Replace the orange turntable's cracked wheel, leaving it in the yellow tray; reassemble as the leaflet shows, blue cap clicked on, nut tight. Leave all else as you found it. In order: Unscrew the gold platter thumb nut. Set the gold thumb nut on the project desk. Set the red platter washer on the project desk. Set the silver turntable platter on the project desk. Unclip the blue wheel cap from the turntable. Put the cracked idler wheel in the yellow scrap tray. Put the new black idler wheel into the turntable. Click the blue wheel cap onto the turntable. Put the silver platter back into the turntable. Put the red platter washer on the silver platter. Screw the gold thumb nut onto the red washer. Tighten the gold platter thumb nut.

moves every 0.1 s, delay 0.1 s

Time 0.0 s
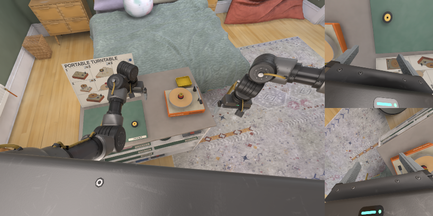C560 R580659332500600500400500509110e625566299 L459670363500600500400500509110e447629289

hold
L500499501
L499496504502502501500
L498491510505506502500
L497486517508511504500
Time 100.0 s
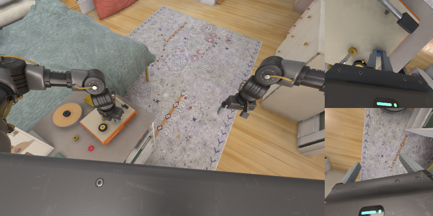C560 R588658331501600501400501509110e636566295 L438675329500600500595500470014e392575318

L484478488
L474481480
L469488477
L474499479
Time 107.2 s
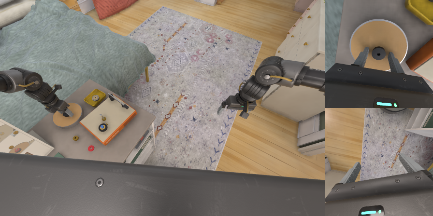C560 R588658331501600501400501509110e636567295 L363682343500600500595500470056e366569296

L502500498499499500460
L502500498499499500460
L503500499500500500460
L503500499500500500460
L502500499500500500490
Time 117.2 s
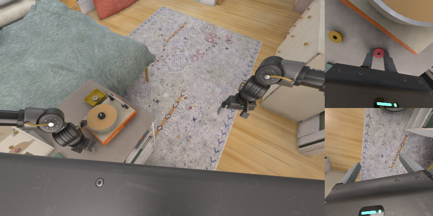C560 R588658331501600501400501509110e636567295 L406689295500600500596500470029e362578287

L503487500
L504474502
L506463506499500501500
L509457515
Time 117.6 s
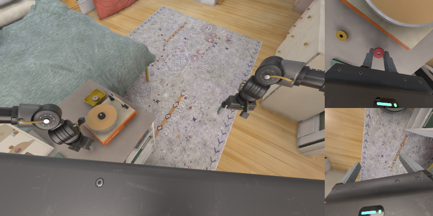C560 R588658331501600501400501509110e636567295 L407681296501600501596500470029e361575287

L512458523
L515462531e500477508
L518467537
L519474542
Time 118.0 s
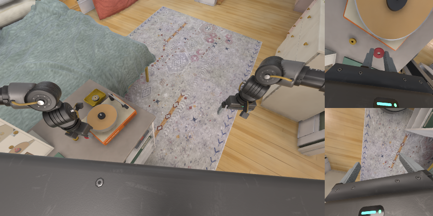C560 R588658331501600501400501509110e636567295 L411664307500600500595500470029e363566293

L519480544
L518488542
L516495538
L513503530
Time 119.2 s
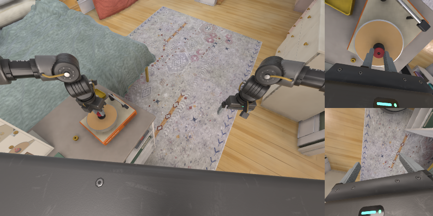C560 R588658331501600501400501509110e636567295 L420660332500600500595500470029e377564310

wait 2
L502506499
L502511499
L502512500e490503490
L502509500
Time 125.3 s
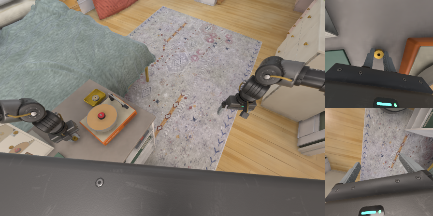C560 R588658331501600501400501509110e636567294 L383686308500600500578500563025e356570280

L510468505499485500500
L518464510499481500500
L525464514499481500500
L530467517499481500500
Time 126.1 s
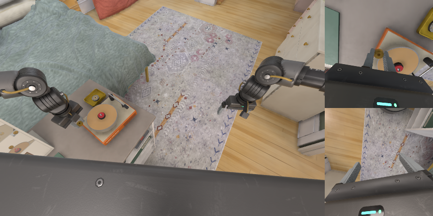C560 R588658331501600501400501509110e636566295 L400660319500600501539499592025e359562288

L538484523499481501500
L536490522500480500500
L532497519500480500500
L523506513500481500500
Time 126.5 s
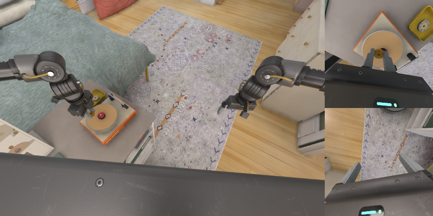C560 R588658331501600501400501509110e636566294 L415654329500600500511500599025e369562303

L516511508500483500500
L509511504500489500500
L504508501
L502506499
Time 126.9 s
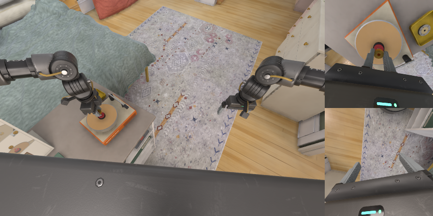C560 R588658331501600501400501509110e636566295 L420658332500600500491500600025e376565308

L502504499
hold
hold
hold
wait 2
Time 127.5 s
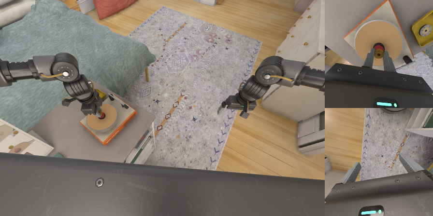C560 R588658331501600501400501509110e636566295 L420659332500600500491500600025e376566308

L502505499
L502509499
L502509500
hold
L502502500
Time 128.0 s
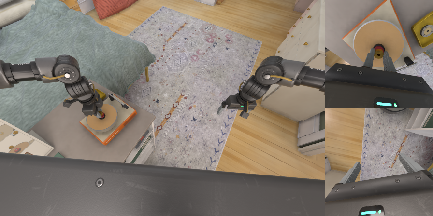C560 R588658331501600501400501509110e636566295 L420662332500600500491500600025e376567308

hold
hold
L502502500500522500500
L502502500500545500500e488496489
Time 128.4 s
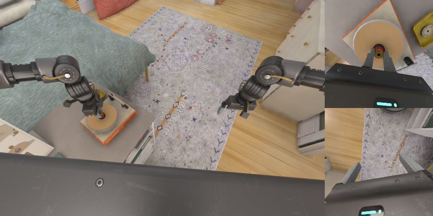C560 R588658331501600501400501509110e636566295 L420662332500600500495500600025e376567308

L502502500500555500500
L502502499499556500500
L502502499499556500500e489494491
L502502499500556500500
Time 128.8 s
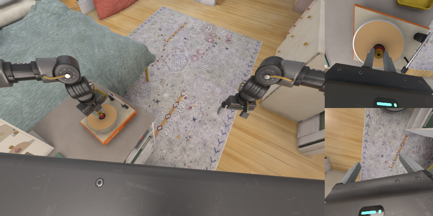C560 R588658331501600501400501509110e636567295 L420662332500600500567500574025e376566309

L502502499500555500500
L502502499499555500500
L501501499499556500500
L501501499500556500500e489495490
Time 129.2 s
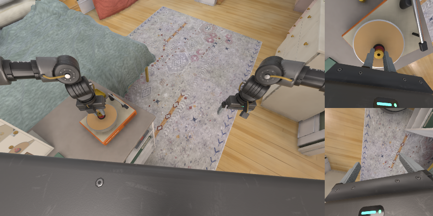C560 R588658331501600501400501509110e636567295 L420662332500600500600500502025e377564310

L501501499500556500500
L501501499500556500500
L501501499500556500500
L500501499500556501500e490493492
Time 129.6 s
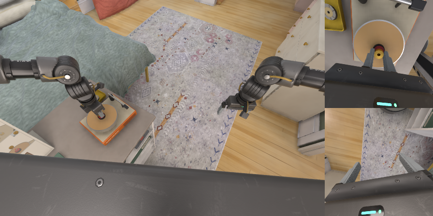C560 R588658331501600501400501509110e636567295 L420662332501600500570500429025e377562311

L500501499500556501500
L500501499499556501500
L500501500499555501500
L502501500500556500500
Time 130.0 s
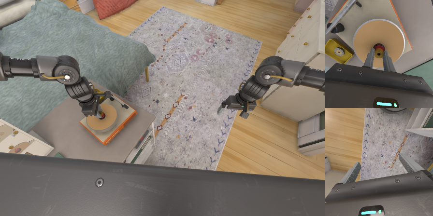C560 R588658331501600501400501509110e636567295 L420662332500600500495500400024e378559312

L502500500500555500500
L502501499499552500510e490494492
L501500499499533500500
L501500499500513501500
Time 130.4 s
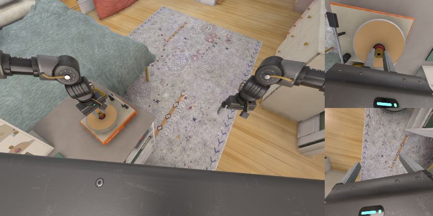C560 R588658331501600501400501509110e636566295 L420662332500600500428500431024e379557313

hold
L502501500500496500500
L503501500500478500500
L503500500499458500500
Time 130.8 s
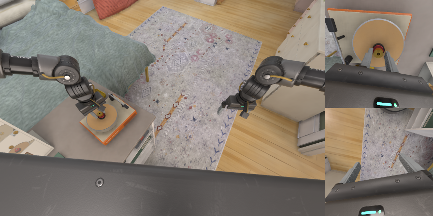C560 R588658331501600501400501509110e636566295 L420662332500600500428500430034e379556313

L502500500499448500500
L502501500500447500500
L502501499500446500500
L502501499500446500500e487505487
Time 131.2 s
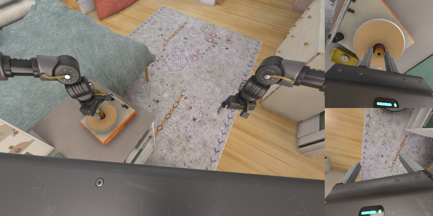C560 R588658331501600501400501509110e636566295 L420662332500600500494500400034e378559312

L502501500500447501500
L503500500500447500500
L502500499500446500500
L502501499500446500500
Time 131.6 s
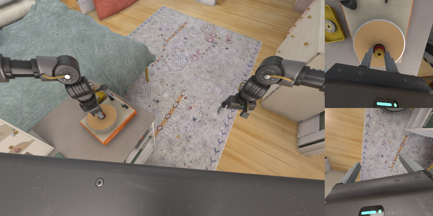C560 R588658331501600501400501509110e636566295 L420662332500600500567500426034e378561311

L502501500500447500500e487503487
L502501500500447500500
L503500500500447500500
L503500499499446500500
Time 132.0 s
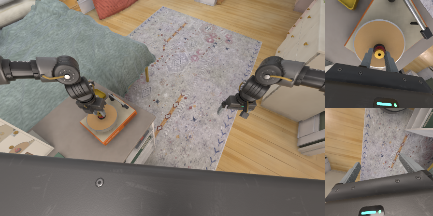C560 R588658331501600501400501509110e636567295 L420662332500600500600500494034e377563310

L502500500499446500500
L501501499499446500500
L501501499500446501500e489504488
L503501500500447501500
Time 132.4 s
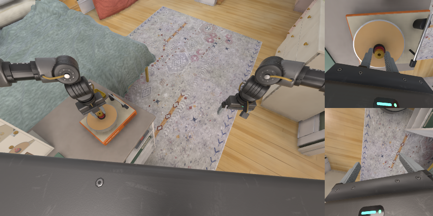C560 R588658331501600501400501509110e636567295 L420662332500600500574500567034e376565309

L503500500500447500500
L502500499500447500500
L502500499500446500500e488502487
L503501499499446500500
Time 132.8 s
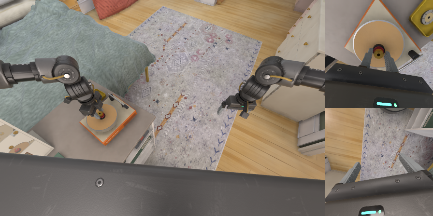C560 R588658331501600501400501509110e636567295 L420662332500600500505500600034e376567308

L503501500499447500500
L502501500500447500500
L502500500500447500500
L502501499500446500500e488503487
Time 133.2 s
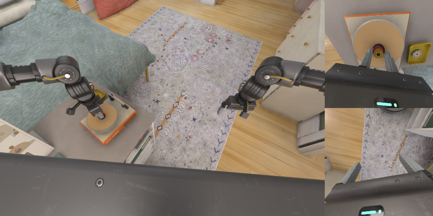C560 R588659331501600501400501509110e636567295 L420663332500600500434500575034e376569307

L502501499499446500500
L502500499499451500500
L502500499500469500500
L503501500500488500500
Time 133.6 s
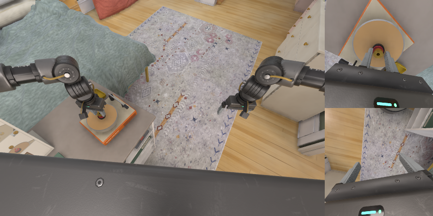C560 R588658331501600501400501509110e636567295 L420662332500600500401500511034e375570307

hold
L503500499500500500466
L502500499
hold
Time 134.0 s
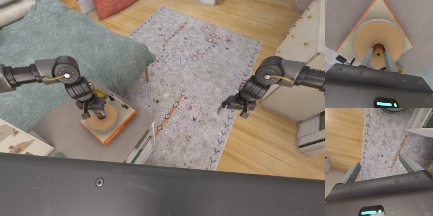C560 R588658331501600501400501509110e636567295 L420662332500600500400500507030e375571307

hold
hold
hold
L501501500499522501500
L501501500499544501500e489494491
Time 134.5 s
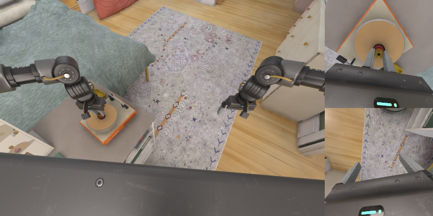C560 R588658331501600501400501509110e636567295 L420662332500600500400500510024e375571307

L501501500500553500500
L501501500500553500500
L501501500500554501500
L501501500500554501500e489494491
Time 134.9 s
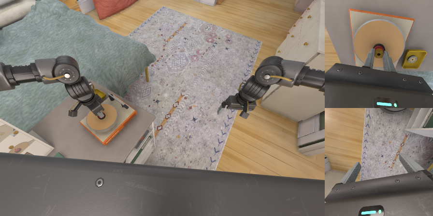C560 R588658331501600501400501509110e636567295 L420662332500600500435500576024e375569307

L501501500500554500500
L501501500500553500500
L501500500500553500500
L501500500500554500500e489495490
